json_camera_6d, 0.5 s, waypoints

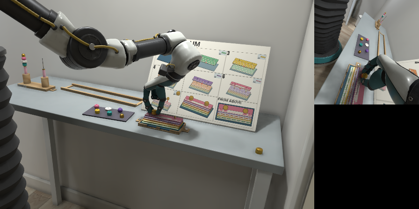R -10 17 908, -4 93 36, -82 -23 52, 15, tips 15 30 125, 24 59 126, 7 62 125, -10 40 66, -22 39 59. Base. Camera 390, 4 -93 -36
{"arm": {"position": [-0.010, 0.017, 0.908], "rotation": [-0.573, 0.271, -0.773, -0.819, -0.234, 0.525], "gripper": 0.015, "thumb": [0.015, 0.030, 0.125], "index": [0.024, 0.059, 0.126], "middle": [0.007, 0.062, 0.125], "ring": [-0.010, 0.040, 0.066], "little": [-0.022, 0.039, 0.059]}, "base": [0.000, 0.000, 0.000]}

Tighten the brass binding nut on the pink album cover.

{"arm": {"position": [-0.010, 0.020, 0.908], "rotation": [-0.982, 0.029, -0.188, -0.186, -0.360, 0.914], "gripper": 0.000, "thumb": [0.016, 0.042, 0.121], "index": [0.023, 0.054, 0.123], "middle": [0.006, 0.057, 0.123], "ring": [-0.010, 0.040, 0.061], "little": [-0.020, 0.040, 0.056]}, "base": [0.000, 0.000, 0.000]}
